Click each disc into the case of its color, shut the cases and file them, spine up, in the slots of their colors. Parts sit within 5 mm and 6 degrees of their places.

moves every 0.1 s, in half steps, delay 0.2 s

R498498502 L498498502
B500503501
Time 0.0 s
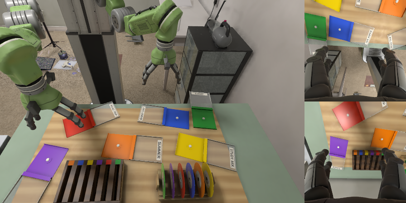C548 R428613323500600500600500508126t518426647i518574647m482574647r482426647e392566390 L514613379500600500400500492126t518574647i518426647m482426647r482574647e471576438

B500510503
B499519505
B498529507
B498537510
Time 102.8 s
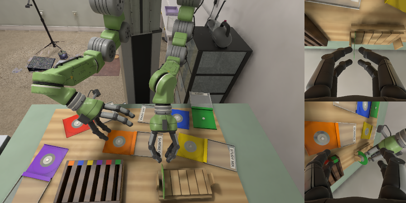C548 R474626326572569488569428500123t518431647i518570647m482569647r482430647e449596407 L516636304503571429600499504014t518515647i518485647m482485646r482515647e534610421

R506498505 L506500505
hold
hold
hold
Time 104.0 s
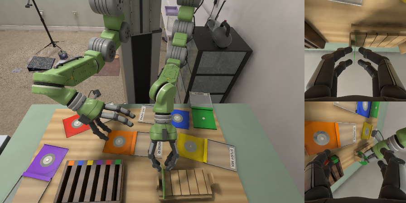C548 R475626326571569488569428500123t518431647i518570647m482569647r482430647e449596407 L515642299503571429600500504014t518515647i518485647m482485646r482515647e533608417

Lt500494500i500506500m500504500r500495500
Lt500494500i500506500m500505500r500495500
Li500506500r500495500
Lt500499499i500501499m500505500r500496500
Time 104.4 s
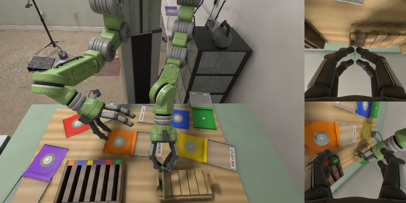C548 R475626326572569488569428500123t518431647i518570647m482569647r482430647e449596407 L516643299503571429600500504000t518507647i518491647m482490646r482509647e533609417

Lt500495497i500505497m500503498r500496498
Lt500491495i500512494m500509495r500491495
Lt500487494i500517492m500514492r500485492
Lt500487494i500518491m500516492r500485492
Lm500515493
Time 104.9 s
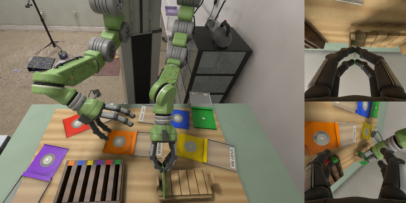C548 R475626326572569488569428500123t518431647i518570647m482569647r482430647e449596407 L516643299503571429600500504000t518505646i518493647m482492646r482505646e533609417

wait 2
L500498502
hold
L500496502
L500490502
L500480502
L500468504
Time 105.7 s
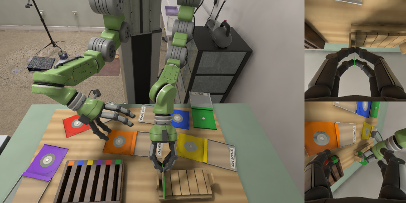C548 R475626326572569488569428500123t518431647i518570647m482569647r482430647e449596407 L516642299503571429600500504000t518505647i518493646m482493646r482505646e533608417

L502458504
L502454502
L501456506
L501452526
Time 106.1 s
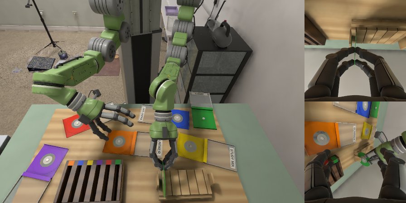C548 R475626326572569488569428500123t518431647i518570647m482569647r482430647e449596407 L515636299503571429600500504000t518505646i518493646m482493646r482505646e533606416

L503450551500500502500
L518454564495498508500
R508496505e502508498 L540464566493494513500
R542492502502500500500 L572478564488494517500
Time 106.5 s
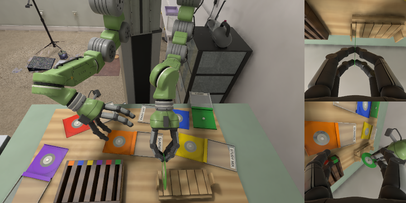C548 R475626326572569488569428500123t518431647i518570647m482569647r482430647e449596407 L516625305502570429600502504000t518505646i518493646m482493646r482505646e535608422

R578488500504500500500 L597486558486494521500
R607484499506500501500 L609490551488492523500
R621484500506500501500 L614494544488492523500
R625482500506500501500 L615498540488494523500
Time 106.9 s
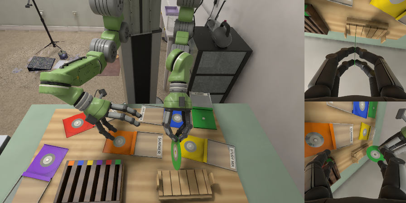C548 R486624326571569490570428499123t518431647i518570647m482569647r482430647e453597407 L532621318496563423598515508000t518505646i518493646m482493646r482505646e544616436

R625482500506500501500 L615502538488496521500
R625482498504502498500 L615502534488496521500
R625484498504502498500 L614502530488496523500
R627486499504500498500 L616502528488496523500
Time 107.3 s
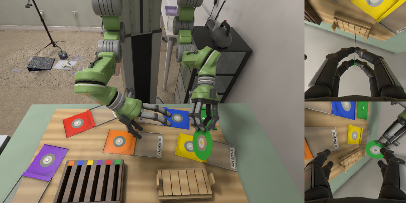C548 R512621326571570494570429495123t518431647i518570647m482569647r482430647e461597403 L556620326489555417594532509000t518505646i518493646m482493646r482505646e553621447

R627486499504500498500 L616504528490496523500
R625486498504502500500 L614504526490496523500
R625486500504502500500 L614506526490496523500
R625486500504500498500 L616506524489498525500
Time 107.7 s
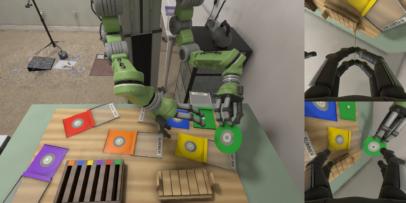C548 R539618325571571496570429493123t518431647i518570647m482569647r482430647e471594397 L580621331483546413587549508000t518505646i518493646m482493646r482505646e560622449

R625488498504500498500 L610508521489498527500
R625490498504502498500 L591504517489498525500
R625494498504502498500 L565502513492500521500
R623498498504500500500 L533500507495500512500
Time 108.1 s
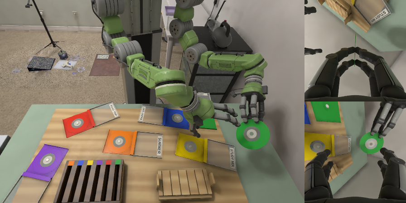C548 R567616325571571499570430490123t518431647i518570647m482569647r482430647e485589389 L605622336476535409576565505000t518505646i518493646m482493646r482505646e571621448

R619500500504500500500
R597506500504502498500
R568510501
R534508501
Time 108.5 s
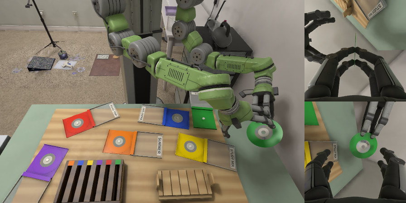C548 R593617325570571503571431487123t518431647i518570647m482569647r482430647e501580382 L612622337474530408570571503000t518505646i518493646m482493646r482505646e573621447

Re511518491
R496498500500500500500
hold
L498498502
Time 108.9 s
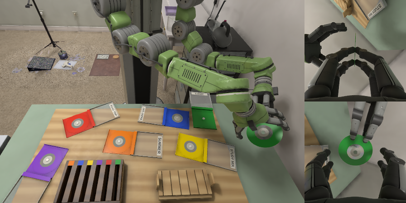C548 R600618325570571502571431486123t518431647i518570647m482569647r482430647e504579381 L611622337474530408570571503000t518505646i518493646m482493646r482505646e573621447

hold
hold
R494498501 L496498502
L494498501r500487493
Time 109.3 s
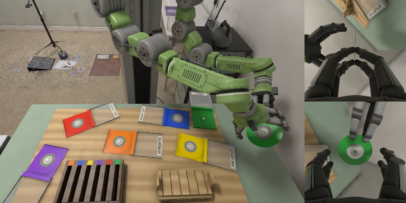C548 R600618324570571503571431486123t518431647i518570647m482569647r482430647e505579380 L611622337474530408570571503000t518505646i518493646m482493646r482505646e573621447

R494498501
hold
hold
hold
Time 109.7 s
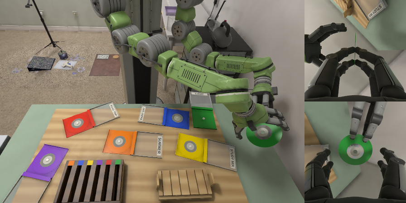C548 R600618324570571503571431486123t518431647i518570647m482569647r482430647e504579381 L611622337474530408571571503000t518505646i518493646m482493646r482505646e573621447

R512514503502500498500
R526526503502498498500
R530528503502498498500
R524522502t501503500i500498500m500497500r500502500
R512514503500500498500t501506500i500496500m500495500r500504500
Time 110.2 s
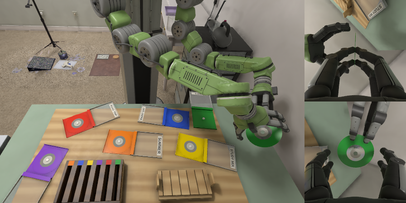C548 R604622324571571504570430486123t518431647i518570647m482569647r482430647e508578379 L611622337474530408571571503000t518505646i518493646m482493646r482505646e573621447

R504506502i500496500m500495500r500504500 L496496502
R500500502500500498500t500503500i500496500r500504500e505510494 Le502496498
R498498502t500499501i500497501m500496501r500503501
Rt500502501i500494501m500492501r500506501
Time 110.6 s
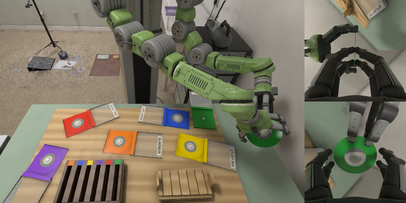C548 R607625325571570505570430486113t519437647i518565647m482564647r482435647e509579378 L611622337474530408571571503000t518505646i518493646m482493646r482505646e573620447

Rt500502500i500497500m500497500r500503500
Rt500508499i500493499m500497499r500507499
Rt500503500i500502500m500500499r500499500
Ri500496501m500493501r500504501
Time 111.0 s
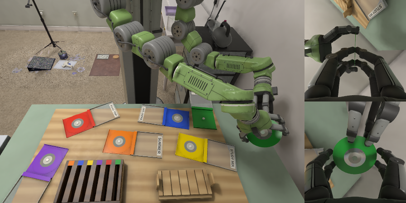C548 R607625325571570505570430486106t519439647i518560648m482559647r482439648e509579378 L611622337474530408570571503000t518505646i518493646m482493646r482505646e573620447

hold
Rt500504500i500493500m500490501r500507500
Ri500495500m500492501
Ri500496500
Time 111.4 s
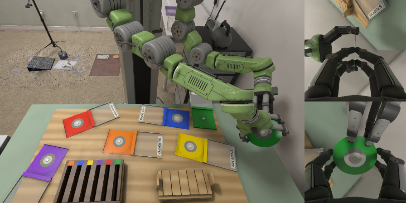C548 R607625325571570505570430486103t519440647i518559648m482558647r482440648e509579378 L611622337474530408571571503000t518505646i518493646m482493646r482505646e573620447

hold
Rr500505501
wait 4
R496496504
hold
hold
Lt500491496i500514494m500511495r500490496
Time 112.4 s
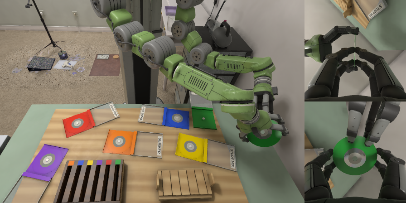C548 R607625325571570505570430486102t519440647i518558647m482557647r482441647e509579378 L611622337474530408571571503000t518505646i518493646m482493646r482505646e573620447

Lt500497499i500505498m500504499r500497499
Lt500501500i500499500m500499500r500501500
Lt500501500i500499500m500499500
Lt500502500i500498500m500498500r500502500
Li500498500m500498500r500502500
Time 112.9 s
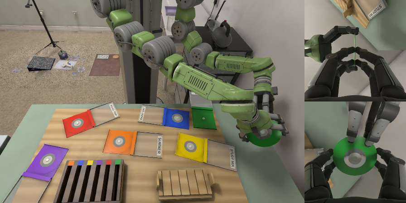C548 R607625325571570505570430486102t519440647i518558647m482557647r482441647e509579378 L611622337474530408571571503000t518507647i518492647m482492646r482506646e573620447

Lt500506500i500494500m500494500r500506500
Lt500507500m500493500r500506500
R496498502 Lr500506500
Lm500498501
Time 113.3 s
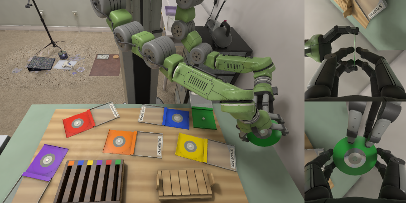C548 R607625325571570505570430486102t519440647i518558647m482557647r482441647e509580378 L611622337474530408571571503007t518511647i518488647m482488646r482510646e573620447

L498498504m500501501
L501494514m500501500
R491498505500500502500 L503490526
R464498516499498512500 L506486537
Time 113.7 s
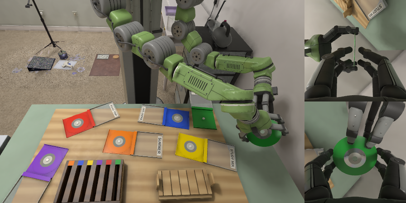C548 R607625325571570505570430486102t519440647i518558647m482557647r482441647e509580378 L611622337474530408571571503013t518515647i518485647m482484647r482514646e573620447

R434502534498498522500 L508486541
R420514558497498534500 L505488527
R420526580496498540500 L499494510
R429538589496498544500
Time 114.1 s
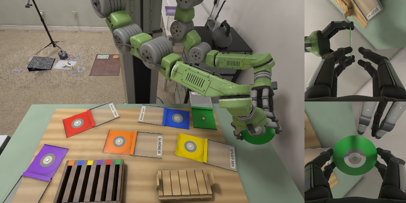C548 R598626329563577505577438487102t519440647i518558647m482557647r482441647e504584384 L613620344474530408571571503014t518515647i518485647m482485646r482515646e572621451

R436548594495498546500
R444554595497496546500e501518554 Le502498498
R448560593498496544500
R455570586498498544500 L498498502
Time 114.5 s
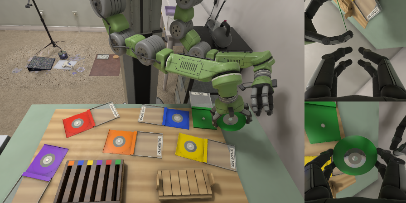C548 R583635348537593502593464490102t519440647i518558647m482557647r482441647e501588398 L613620345474530408571571503014t518515647i518485647m482485646r482515646e572621451

R460580578498498542500
R474576556499498532500
R485564533500498522500
R493536513
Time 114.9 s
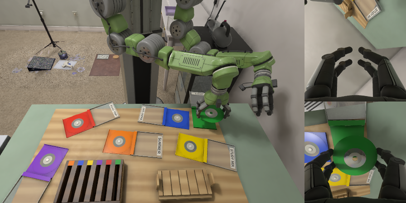C548 R574651365507600500599493492102t519440647i518558647m482557647r482441647e504592406 L613620345474530408571571503014t518515647i518485647m482485646r482515646e572621451

R496510504500500504500t499504501m500494501
hold
hold
hold
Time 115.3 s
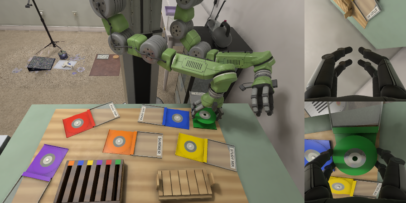C548 R572658367500600500600500492102t519440647i518558647m482557647r482441647e505593406 L613620345474530408571571503014t518515647i518485647m482485646r482515646e572621451

hold
R500498500
hold
R500498500
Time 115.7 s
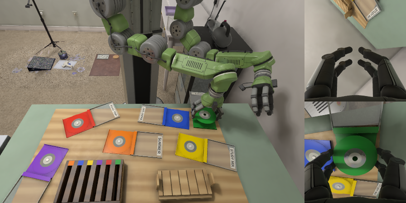C548 R573658367500600500600500492102t518440647i518558647m482557647r482441647e506593406 L613620345474530408571571503014t518515647i518485647m482485646r482515646e572621451

hold
R498498502
hold
R498508502
R500522502
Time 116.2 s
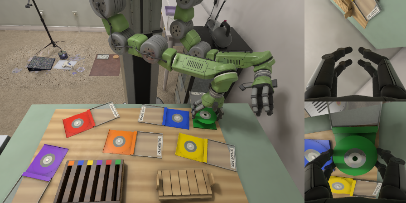C548 R573658367500600500600500492102t518440647i518558647m482557647r482441647e506592406 L613620345474530408571571503014t518515647i518485647m482485646r482515646e572621451

R500528502
R498522500498500498500
R498514500
R496506502
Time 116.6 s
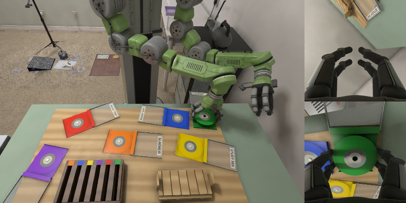C548 R573662367500600500600500492102t518440647i518558647m482557647r482441647e506595406 L613620345474530408571571503014t518515647i518485647m482485646r482515646e572621451

R498502502t500502500i500498500m500497500r500503500
Rt500501500i500500501m500500501r500501500
Rt500499500i500501500m500501500r500499500
Rt500498500i500502500m500502500r500498500
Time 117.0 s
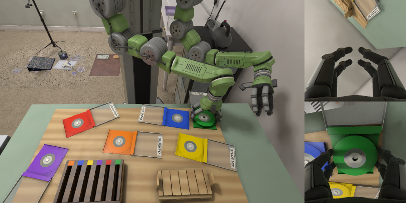C548 R573663367501600499600499492103t518440647i518559647m482557647r482441647e506595406 L613620345474530408571571503014t518515647i518485647m482485646r482515646e572621451

Rt500498500i500502500m500502500r500498500
Rt500497500i500503500m500503500r500497500
Rt500496500i500503500m500503500r500496500
Rt500498500i500503500r500497501
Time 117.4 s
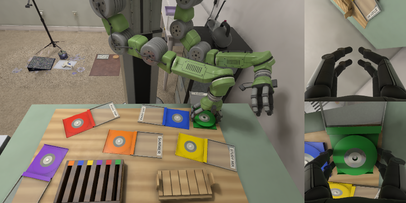C548 R573663367500600500600500492108t518437647i518561647m482560647r482439647e506595406 L613620345474530408571571503014t518515647i518485647m482485646r482515646e572621451

Ri500503500r500500501
hold
Ri500499500
Rr500502500
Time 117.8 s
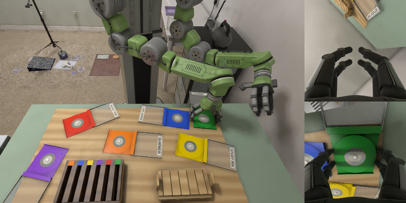C548 R573663367500600500600500492113t518435647i518564647m482562647r482435647e506595406 L613620345474530408571571503014t518515647i518485647m482485646r482515646e572621451

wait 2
R496494502i500498500r500503500
R496484502
R498478500t500506500i500496500m500496500r500504500
R498484500t500512500i500492500m500490500r500508500
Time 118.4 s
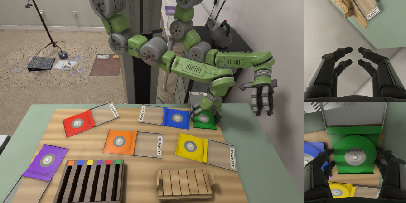C548 R573663368500600500600500492112t518435647i518563647m482562647r482438647e505595406 L613620345474530408571571503014t518515647i518485647m482485646r482515646e572621451

R498490502t500512500i500490500m500489500r500511500
Rt500509500i500490500m500489500r500511500
Rt500505500i500490500m500489500r500511500
Rt500504500i500489500m500489500r500511500
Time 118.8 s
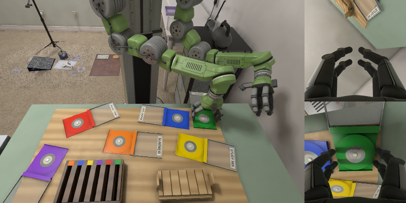C548 R573660367501600500600499492091t518447647i518554647m482553647r482447647e505594406 L613620345474530408571571503014t518515647i518485647m482485646r482515646e572621451

Rt500505500i500489500m500489500r500511500
Rt500507500i500491500m500496500r500505500
Rt500509500i500495500m500496500r500505500
Rt500509500
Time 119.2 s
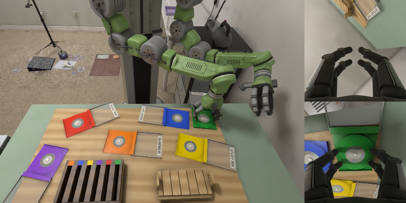C548 R573660368500600500600500492072t518453647i518541647m482540647r482460647e506594406 L613620345474530408571571503014t518515647i518485647m482485646r482515646e572621451

Rt500501500i500494499m500493499r500507499
Rt500501500i500499500m500499500r500501500
Rt500502500
Ri500502500m500502500r500498500
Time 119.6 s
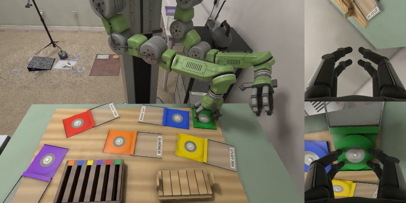C548 R573660368500600500600500492059t518460647i518535647m482535647r482465647e506594406 L613620345474530408571571503014t518515647i518485647m482485646r482515646e572621451

hold
hold
R498506500
R498514500502500500500
R498518500
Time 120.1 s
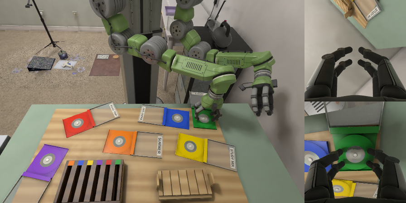C548 R573660367500600500600499492058t518463647i518537647m482537647r482463647e506594406 L613620345474530408571571503014t518515647i518485647m482485646r482515646e572621451

R498520502500500500500
R496528502
R494538501
R494542501
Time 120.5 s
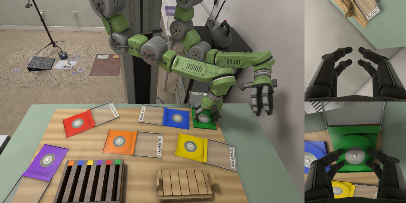C548 R574662367501600500600499492057t518463647i518536646m482536646r482462646e506594405 L613619345474530408571571503014t518515647i518485647m482485646r482515646e572620451

R494544501i500502501m500502501r500503501
Ri500503501m500503501
R492542503t500503500
R492524503i500504502m500504502r500505502
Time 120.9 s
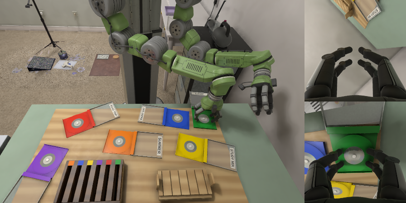C548 R574662367501600499600499492058t518461646i518535646m482535646r482460646e507594405 L612619346474530408571571503014t518515647i518485647m482485646r482515646e572620451

R492504503i500505502m500505502
R494482501r500504502
R496466502r500503501e498496502 Le500496500
R498468504t500499500i500499500m500500499r500500499e500496500
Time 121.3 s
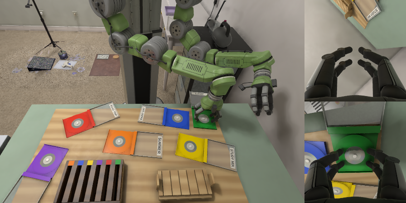C548 R573662367500600500600500493058t518464646i518538647m482537647r482464647e506594406 L613620345474530408570571503014t518515647i518485647m482485646r482515646e573621451

Ri500498499m500498499r500498499e502500500
R496496502
hold
hold
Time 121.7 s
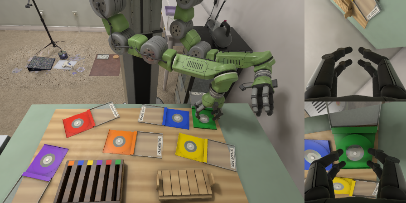C548 R573657368500600500600500492059t518463646i518538647m482538647r482464647e506594406 L613619345474530408571571503014t518515647i518485647m482485646r482515646e572620451

hold
hold
hold
R496500502
